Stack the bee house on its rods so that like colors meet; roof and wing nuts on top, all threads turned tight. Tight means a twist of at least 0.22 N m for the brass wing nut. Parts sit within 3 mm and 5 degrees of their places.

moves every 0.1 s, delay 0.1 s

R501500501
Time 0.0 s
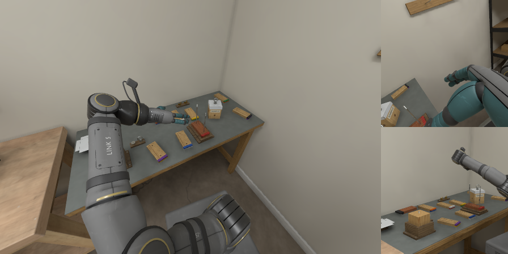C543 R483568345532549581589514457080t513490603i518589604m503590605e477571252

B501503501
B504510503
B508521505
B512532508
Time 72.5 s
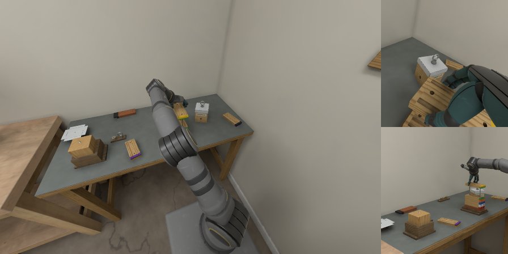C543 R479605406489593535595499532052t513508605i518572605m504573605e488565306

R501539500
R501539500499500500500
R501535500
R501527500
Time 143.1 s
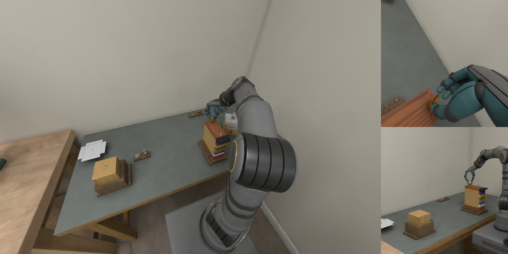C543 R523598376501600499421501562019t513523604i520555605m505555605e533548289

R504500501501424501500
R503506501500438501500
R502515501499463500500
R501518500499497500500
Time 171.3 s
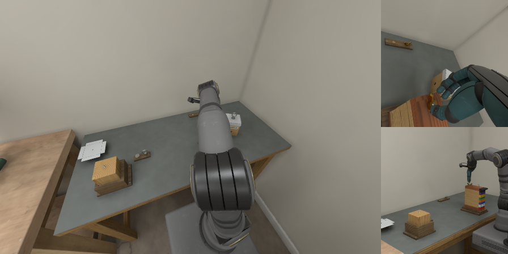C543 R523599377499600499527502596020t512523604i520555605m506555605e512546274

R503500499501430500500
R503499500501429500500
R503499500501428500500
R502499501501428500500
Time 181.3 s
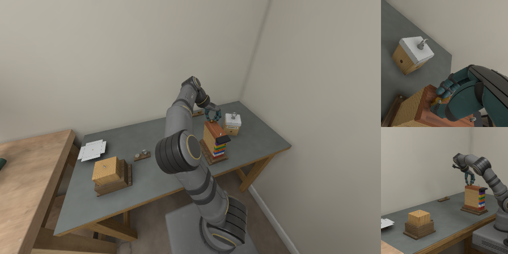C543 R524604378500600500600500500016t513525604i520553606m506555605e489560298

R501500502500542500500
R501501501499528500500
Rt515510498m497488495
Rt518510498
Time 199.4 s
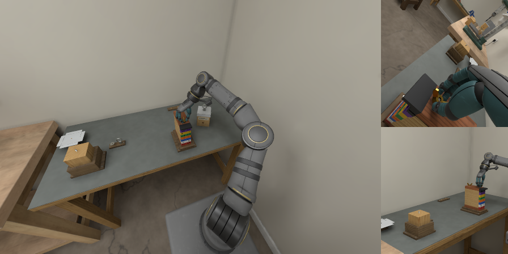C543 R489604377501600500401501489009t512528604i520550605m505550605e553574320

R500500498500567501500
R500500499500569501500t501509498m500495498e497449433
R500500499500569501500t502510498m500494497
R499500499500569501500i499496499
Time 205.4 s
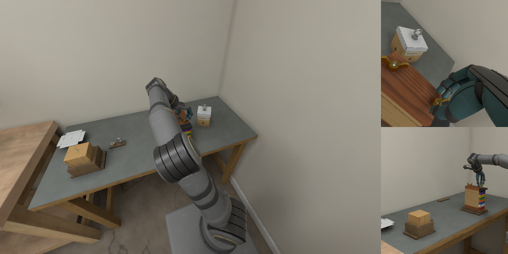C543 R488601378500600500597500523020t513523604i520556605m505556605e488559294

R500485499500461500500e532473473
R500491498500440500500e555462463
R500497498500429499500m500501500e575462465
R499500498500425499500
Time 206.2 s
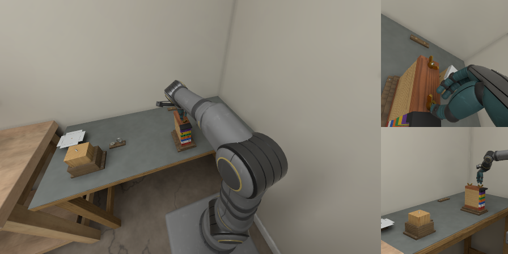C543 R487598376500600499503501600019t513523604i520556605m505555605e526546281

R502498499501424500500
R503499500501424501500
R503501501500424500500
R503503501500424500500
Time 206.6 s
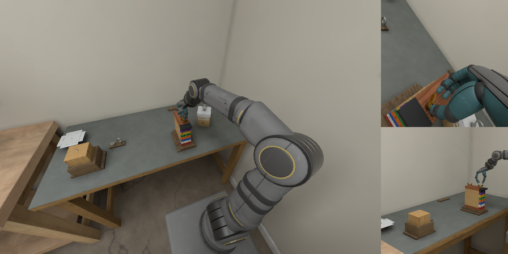C543 R488597376500600500429500571020t513523604i520556605m505555605e547552291

R502504501500424500500
R502504501500423500500
R502503502499423500500
R502508502499437500500
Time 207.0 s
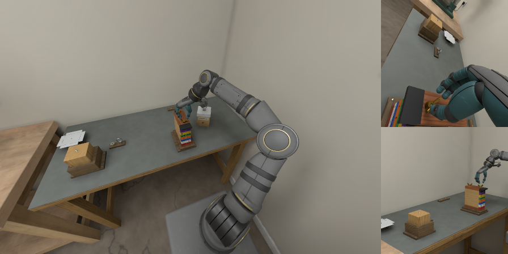C543 R489597376500600501400500496020t513523604i520556605m505555605e553568314

R501516501499462500500
R500518500500496500500
R500513499500528500500e523489476
R499506499501551500500e528472455
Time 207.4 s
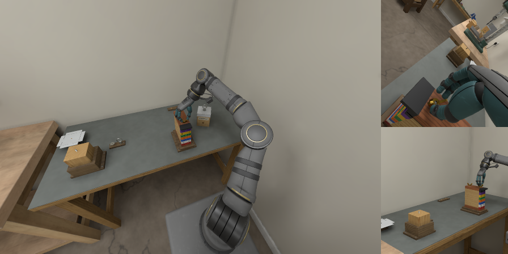C543 R489602376500600500404500473020t513523604i520556605m505556605e551573320

R499502499500564500500e520461441
R498500499500569500500t500501500m500499500
R498500500500570501500
R498500500500570501500
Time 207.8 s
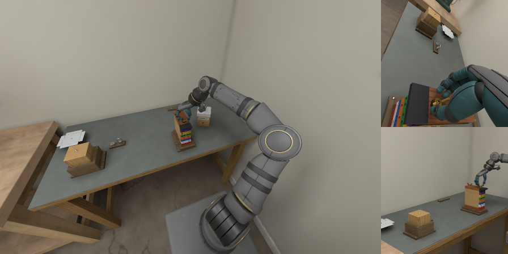C543 R488602376501600500409501541021t512522604i520556605m505557605e554560302

R498500501500570501500e441453436
R498501502500570500500m500498500
R498503503500570500500
R499505503500570500500
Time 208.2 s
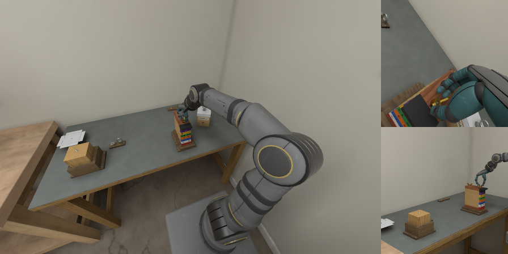C543 R488601376500600500470500595021t512522604i520556605m506557606e535547283

R499505503500570500500t502502500m500497499
R500503504501570500500
R501501504501570500500
R501500504501570500500
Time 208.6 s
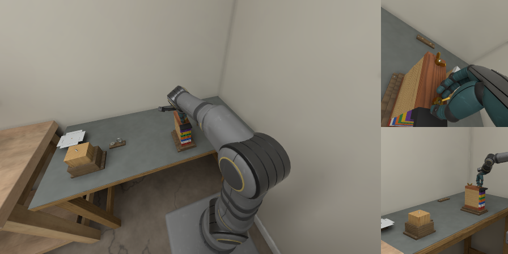C543 R488603377500600499534501594020t513523605i520556605m506556605e516546282

R501499503501570500500m499498499e423524520
R501499502501570500500
R501500502501570500500
R501501501500558500500e456538540
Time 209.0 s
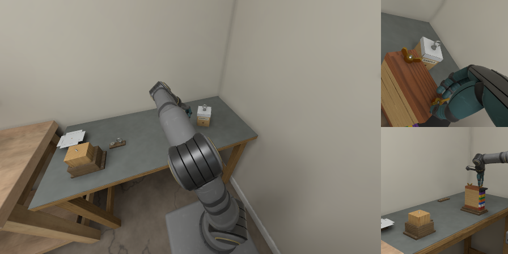C543 R488602378499600501593500536020t513523605i520556605m505555605e493555290

R500502500500538499500
hold
hold
hold
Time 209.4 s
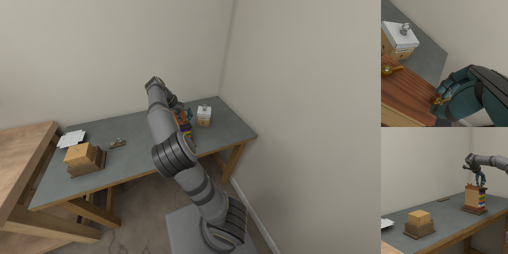C543 R488602378500600501599499513019t513524605i520556605m505555605e487561297

Rm500499500
R500498500499499501500
R500490500500492501500
R500483500500481500500t499500500
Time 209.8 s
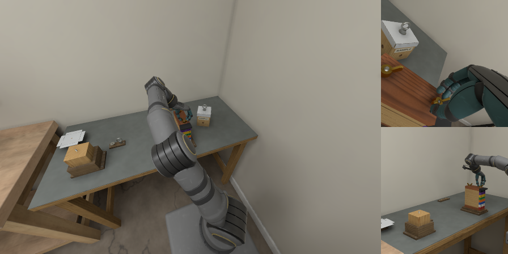C543 R488602378500600500599500515019t513524605i520556605m505556605e487561297

R500482500500463500500e527473472
R501488499500446500500t499499500e546464463
R501495499500433500500t500499500m500501500e565461462
R500499498500427500500e579467468
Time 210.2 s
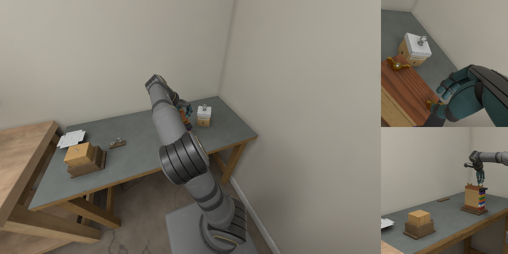C543 R488597378500600500581500558019t513523605i520556605m505555605e498552287

R499501498500425500500
R499501498500425500500
R499501498500425500500e572495493
R500500498501425500500
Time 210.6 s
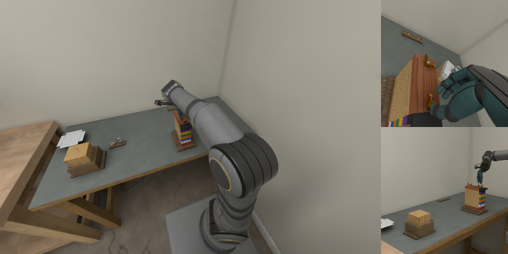C543 R488598377500600499514501599020t513523605i520556605m505556605e523546282

R501498499501425500500
R503498499501425501500
R503499500500425501500
R503502501500424500500
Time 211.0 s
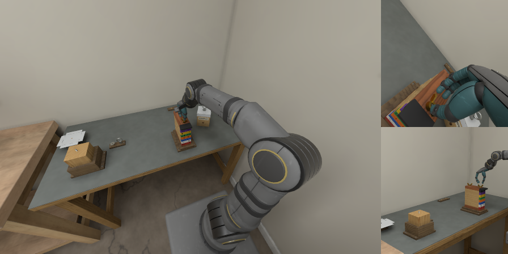C543 R488597376500600500438500579020t513523605i520556605m505556605e543550288

R503504502500424500500
R502504502500424500500
R502504502500424500500
R502504501500429500500
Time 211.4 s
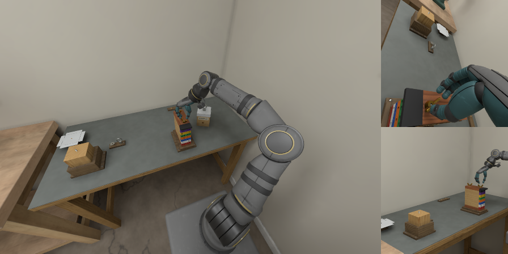C543 R489597376500600500400500509020t513523605i520556605m505556605e553565310

R501512501500450500500
R500518500500478500500
R500517499500516500500
R499509498500545500500
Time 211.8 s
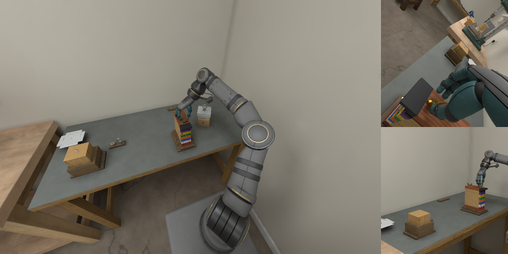C543 R489602376500600500404500472020t513523605i520556605m505556605e550573320

R499503499500565500500e519459439
R498500499500574500500
R498500500500577501500m500499500
R498499501500578501500
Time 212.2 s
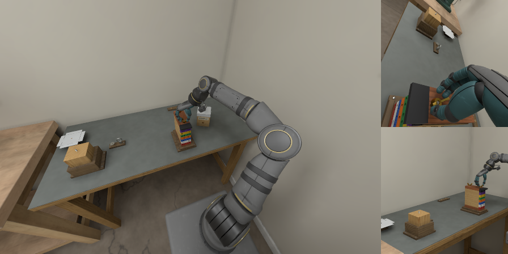C543 R488602376501600500414501552021t512522605i520556605m505557606e553559300

R498500501501578501500m500498500
R498503502500578500500t501501500
R498507503500578500500m500497499
R499508504499578501500
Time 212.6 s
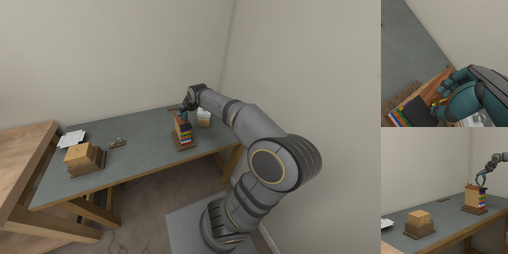C543 R488602376501600499481501598021t512522605i520556605m506557606e531546282

R500505505500578501500t502501500m500497499
R501501505501578500500
R501499504502579500500t501501499m499497499
R501499503502578499500t501502499
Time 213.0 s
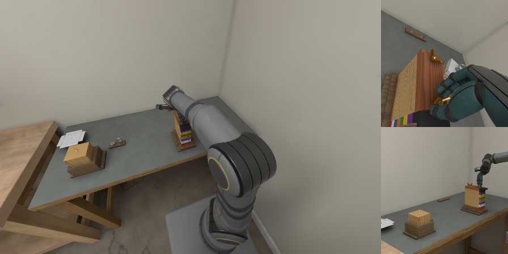C543 R488603377500600499560501580020t513523604i520556605m506555605e510547283

R501499502502578499500
R501498502501572499500
R500492501500546500500m500499500e464530532
R499485500500512500500t500501500e493508512
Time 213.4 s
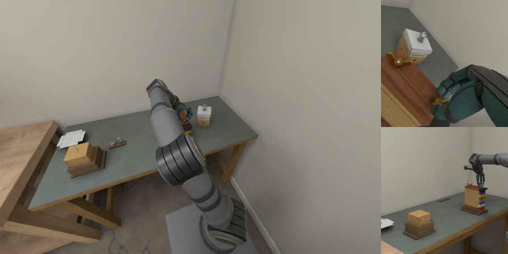C543 R488601378500600500597500523019t513523604i520556605m505555605e488559294

R500483499500475500500e521481483
R500488498500449500500e544466466
R500494498500433500500m500501500e565461462
R499499498499426500500t500499500e581466469
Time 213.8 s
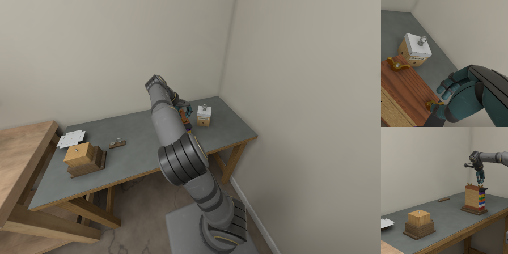C543 R488597378500600500575500566018t513524604i520556605m505555605e498552287

R499501498500424500500
R499502498500424500500
R500501498500424500500
R501500498500424500500e566503503
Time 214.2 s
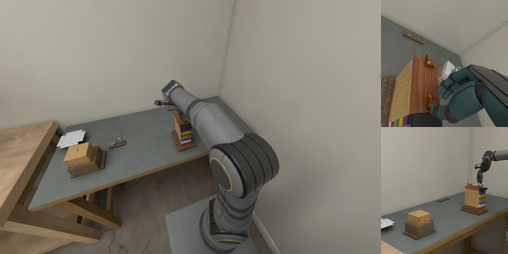C543 R487598377500600499513501599020t513523604i520556605m505555605e524546282

R502499498501424500500
R502498499501424501500
R503499500501424501500
R503502501500424500500
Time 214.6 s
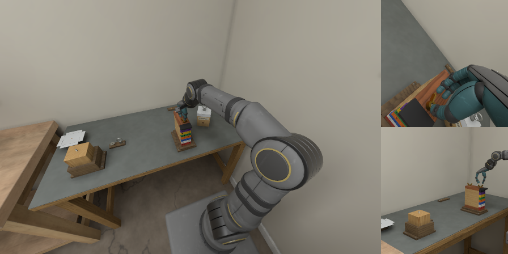C543 R488597376500600500436500577020t513523604i520556605m505555605e545551289

R503504502500424500500
R502504502500424500500
R502503502500424500500
R502505502500428500500
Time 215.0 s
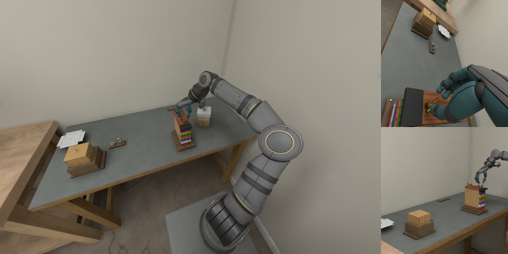C543 R489597376500600500400500507020t513523604i520556605m505555605e554567312

R501512501500449500500
R500519500499477500500
R500516499500513500500
R500510498500541500500
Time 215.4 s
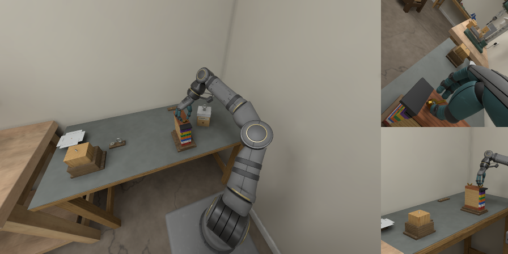C543 R489602376500600500405500468020t513523604i520556605m505556605e550574321

R499503499500559500500
R499501499500567500500
R498500500500569500500e492450433
R498500500500570500500
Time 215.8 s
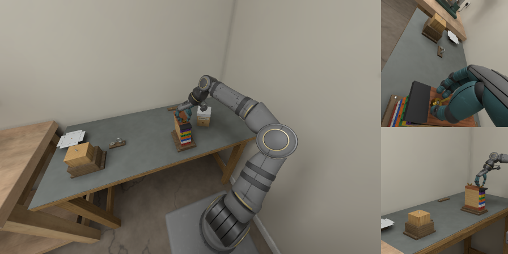C543 R488602376501600500405501532021t512523604i520556605m505557605e554561304

R498500501500570501500t501501501
R498500501501570501500e434459439
R498502502501570501500m500498499
R498504503500570500500m500497499
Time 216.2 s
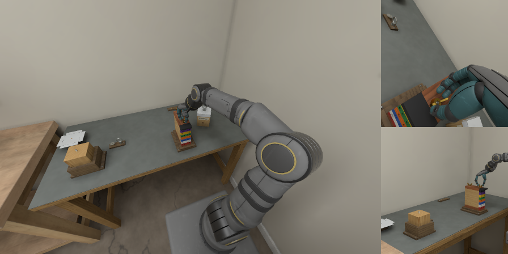C543 R488601376500600500453500588021t512523605i520556605m505557606e538548284

R499505504500570500500
R500505504500570500500
R500502504501570500500
R501500503501570500500t501501499
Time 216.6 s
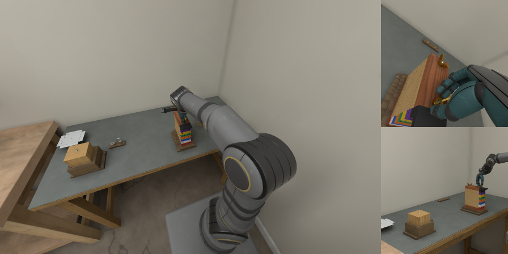C543 R488603377500600499534501594020t513523605i520556605m506556605e519546282

R501499503501570500500
R501499502501570500500
R501499502501570500500
R501500501501566500500
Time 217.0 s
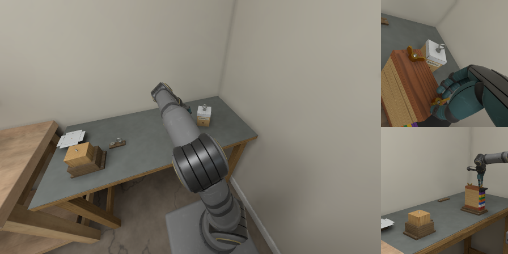C543 R488602378500600500585500553020t513523604i520556605m506555605e495553288

R500501501500548500500m499498500e465533536
hold
R500501500499511500500
Rt501501500
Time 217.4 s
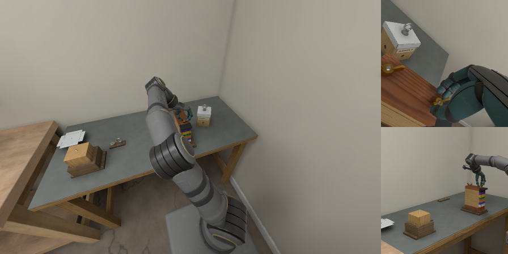C543 R488603378500600500599500514020t513523604i520556605m505556606e486562297

hold
hold
hold
R500491500500492500500m500499499
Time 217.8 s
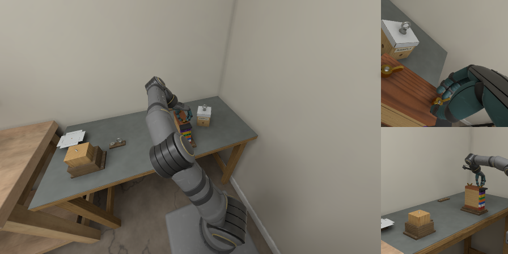C543 R488603378500600500599500513019t513523604i520556605m505555605e486562297

R500483500500481500500
R500482499500462500500e527472470
R500487499500445500500t500499500e546463461
R500495498500432500500m500501500e567459461
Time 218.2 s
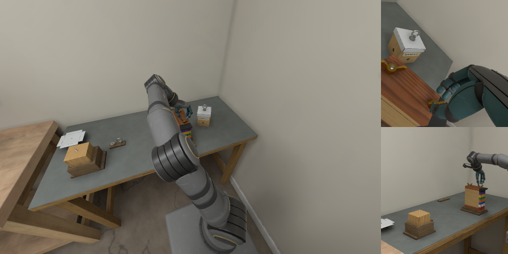C543 R488598378500600500590500543019t513524604i520556605m505555605e492556290

R500499498500426500500e583465469
R499501498500424500500
R499502498500424500500
R499501498500424500500e580496498
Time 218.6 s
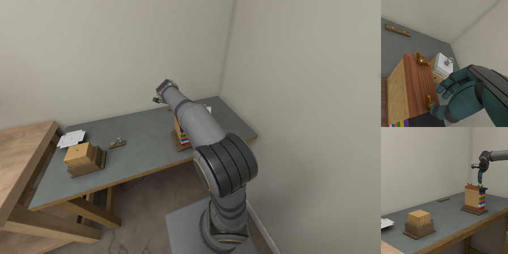C543 R488598377500600499532501595020t513523604i520556605m505556605e518546282

R500500498501424501500
R502498499501425501500
R503498499501425501500
R503500500500424500500
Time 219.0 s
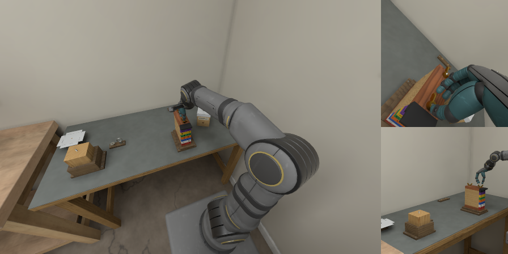C543 R488597376500600500445500583020t513523604i520556605m505556605e541549286

R503503501500424500500
R502504502500423500500
R502504502500424500500
R502503502500423500500
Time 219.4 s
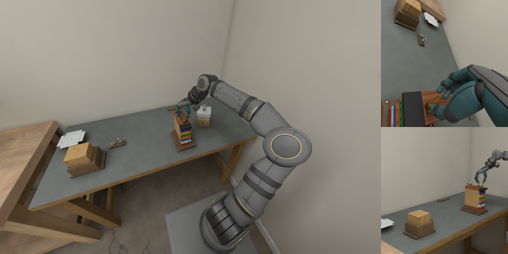C543 R488597376500600500401500517020t513523604i520556605m505556605e556565307

R502504501500428500500
R501511501499449500500
R501518500499477500500
R500516500500513500500
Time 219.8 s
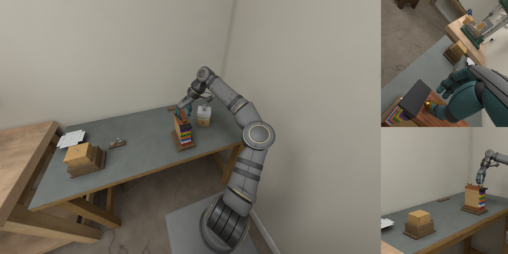C543 R489600376500600500406500465020t513523604i520556605m505556605e549576323

R500510499500541500500e529482466
R499503499501559500500e529468449
R499500499500567500500
R498500500500569501500m500499500
